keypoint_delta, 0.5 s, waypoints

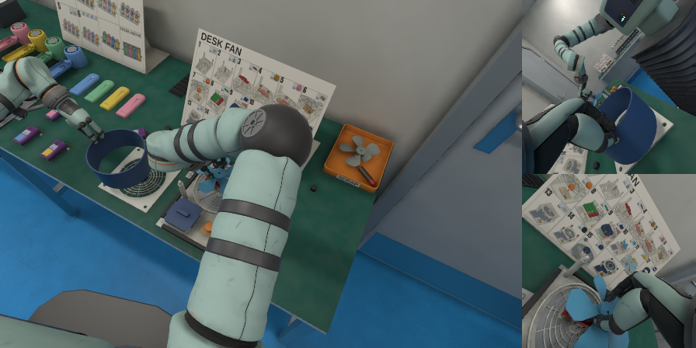R -87 640 424, 9 100 -4, 71 -4 70, 13, tips 13 22 104, 12 57 105, 6 38 53. L -413 626 504, 25 96 -13, -85 29 45, 0, tips 12 -33 104, 18 -41 105, 3 -43 105. Base. Camera 738, 4 84 55, 100 -4 0

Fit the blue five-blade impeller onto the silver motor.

R500508500510500509491501491t501509498i502492498m500500501 L501499499t506463476i496531476m502516489 B500500500
